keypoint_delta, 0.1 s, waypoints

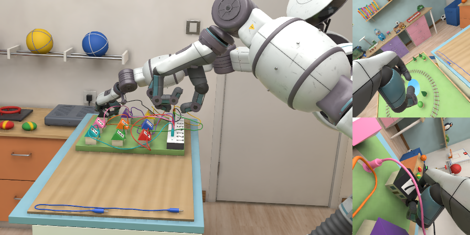R -298 636 2156, 8 84 54, -99 -1 15, 0, tips 23 45 133, 27 72 137, 9 55 82. L 11 282 988, 0 100 0, 100 0 -9, 7, tips 24 -38 133, 26 -78 135, 8 -54 93. Base. Camera 688, 1 28 96, 100 -5 0

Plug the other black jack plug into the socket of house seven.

R499489501508502497496502499t501496500i500505499m499500512 L499501501496500498505500498t500500500i500500500m500500500 B500500500
